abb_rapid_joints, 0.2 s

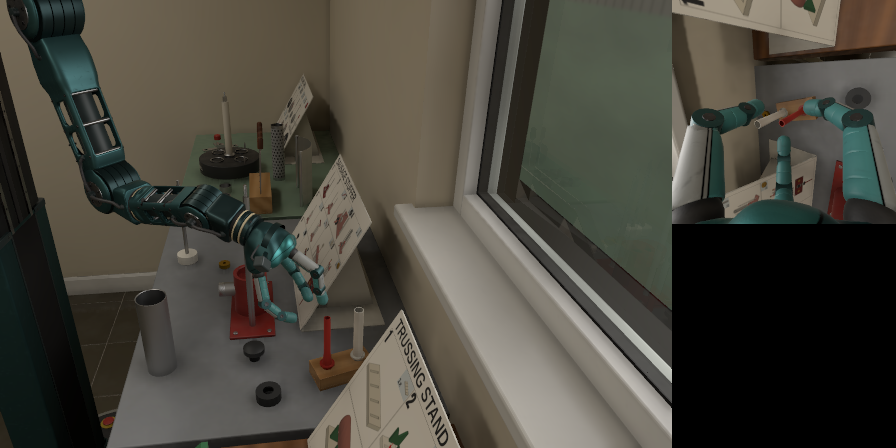R joints 38 12 91 22 -31 163, 543 -303 207, 53 -20 -83, -71 42 -56, 54, tips 0 -35 153, 30 18 152, -31 18 152. Torso joints 845. Base. Camera 543 -1108 766, 6 89 -45, 100 -6 1
MoveAbsJ [37.8,12.0,91.0,21.7,-31.0,162.6], vmax, fine, tool0;
g_MoveTo 53.8;
Set_thumb [0.0,-35.2,152.5];
Set_index [30.5,17.6,152.0];
Set_middle [-30.5,17.6,152.0];
Set_torso [845.0];
Set_base [0.0,0.0,0.0];

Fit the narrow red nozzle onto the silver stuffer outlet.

MoveAbsJ [37.7,12.7,90.1,22.5,-31.7,162.7], vmax, fine, tool0;
g_MoveTo 37.2;
Set_thumb [0.0,-24.2,152.5];
Set_index [21.5,12.6,152.0];
Set_middle [-21.5,12.6,152.0];
